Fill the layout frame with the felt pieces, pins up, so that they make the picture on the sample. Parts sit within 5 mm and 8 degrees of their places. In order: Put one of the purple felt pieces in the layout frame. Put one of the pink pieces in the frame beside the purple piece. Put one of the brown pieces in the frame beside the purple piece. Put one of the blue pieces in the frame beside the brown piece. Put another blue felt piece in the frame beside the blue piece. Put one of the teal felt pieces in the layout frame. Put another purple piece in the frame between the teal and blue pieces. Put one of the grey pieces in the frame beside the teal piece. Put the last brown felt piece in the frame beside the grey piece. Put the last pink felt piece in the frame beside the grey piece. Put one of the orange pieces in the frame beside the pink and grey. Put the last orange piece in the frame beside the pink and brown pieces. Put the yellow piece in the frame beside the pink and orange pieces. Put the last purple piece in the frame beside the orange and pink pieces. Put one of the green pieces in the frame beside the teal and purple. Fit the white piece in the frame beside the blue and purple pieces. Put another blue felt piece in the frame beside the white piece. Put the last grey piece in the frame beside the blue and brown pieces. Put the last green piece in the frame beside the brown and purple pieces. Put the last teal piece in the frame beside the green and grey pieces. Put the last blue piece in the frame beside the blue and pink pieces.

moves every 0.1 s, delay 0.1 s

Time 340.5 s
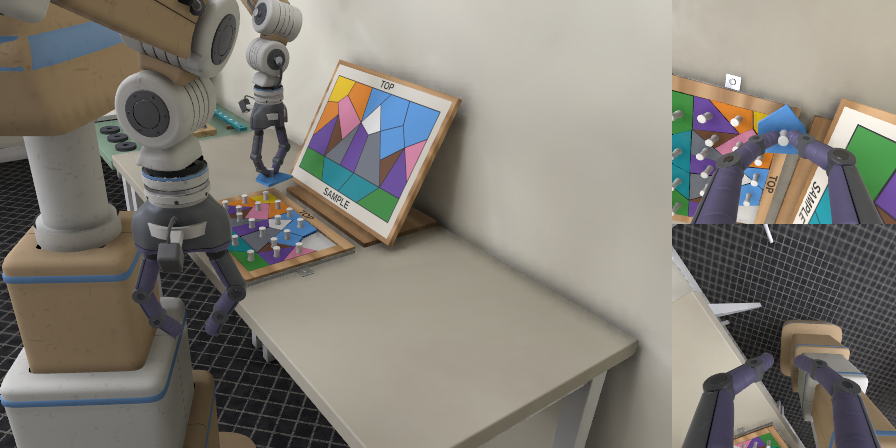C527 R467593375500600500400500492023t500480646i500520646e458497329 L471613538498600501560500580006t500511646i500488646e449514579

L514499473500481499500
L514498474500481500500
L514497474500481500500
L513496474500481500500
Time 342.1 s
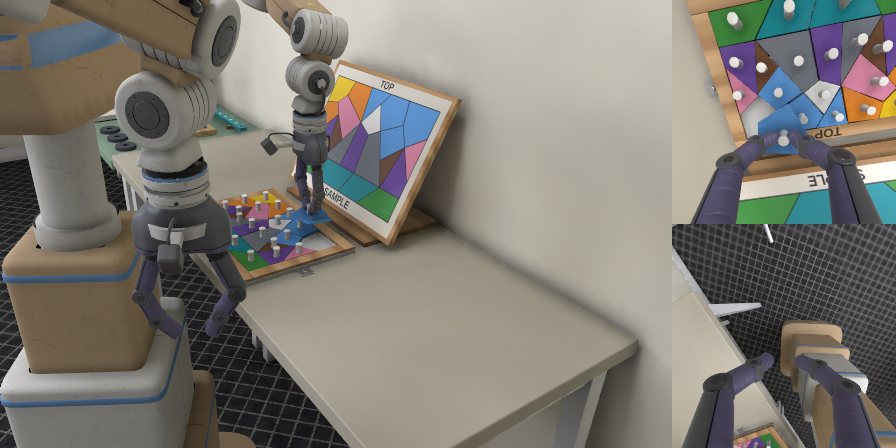C527 R467593375500600500400500492023t500480646i500520646e458497329 L493612493498600500453500588006t500511646i500489646e470521536

L505502482500487500500
L502504488499492500500
L500506494499496499500
L500507499500498499500
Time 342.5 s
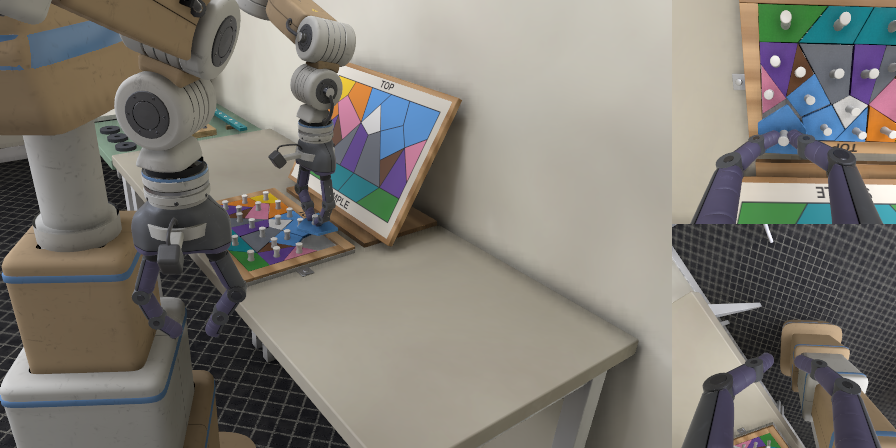C527 R467593375500600500400500492023t500480646i500520646e458497329 L496614486498600499439500579006t500511646i500489646e470523527

L500506501
L500504500
L499502501
hold
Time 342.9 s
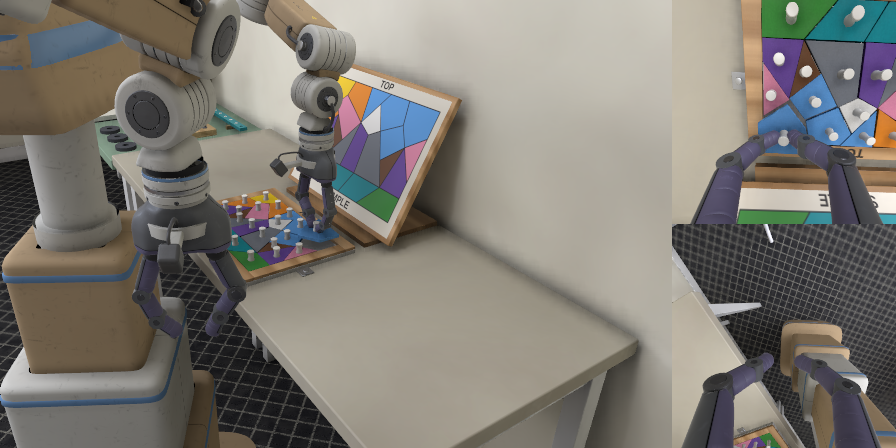C527 R467593375500600500400500492023t500480646i500520646e458497329 L496617485499600499438500579006t500511646i500489646e470525525

hold
L499499501
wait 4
L497499502
hold
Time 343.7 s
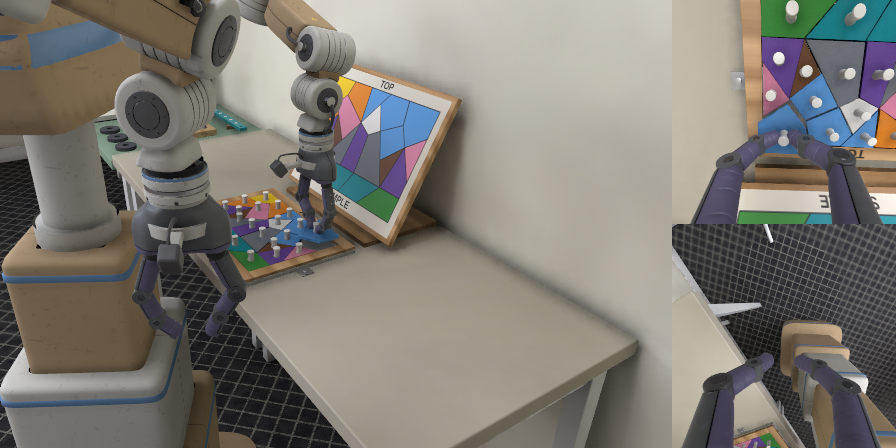C527 R467593375500600500400500492023t500480646i500520646e458497329 L496617486499600499438500579006t500511646i500489646e470525525

hold
hold
L498501502
L498503502
